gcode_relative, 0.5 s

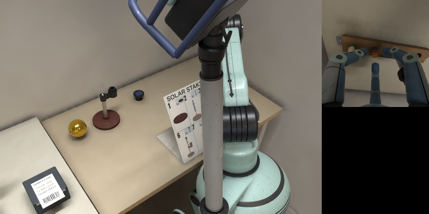R 362 -504 66, 0 0 -100, 52 85 0, 33, tips 0 -25 147, 22 12 147, -21 12 147. Base. Camera -309 697 1020, 49 -56 -67, -75 -66 2

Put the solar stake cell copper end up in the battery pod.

G91 G1 X0.5 Y-0.7 Z-12.4 A0.0 B0.0 C0.0 S12.2
M100 (thumb) 0.0 6.4 -1.3
M100 (index) -6.9 -3.7 -1.3
M100 (middle) 7.0 -4.0 -1.1
